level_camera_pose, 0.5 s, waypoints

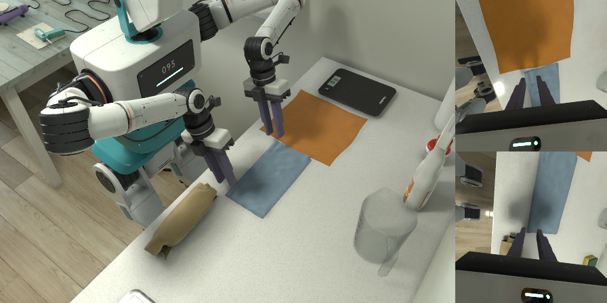R -27 872 700, 31 94 -15, 76 -34 -55, 30. L 117 871 876, 20 95 -25, 73 -32 -60, 30. Base. Camera 1837, -2 74 68, 100 3 0
R493718425531594485576466445030 L529718469520595475573468440030 B500500500

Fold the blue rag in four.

R493713425525596488596474488033 L543712458497600495537497407033
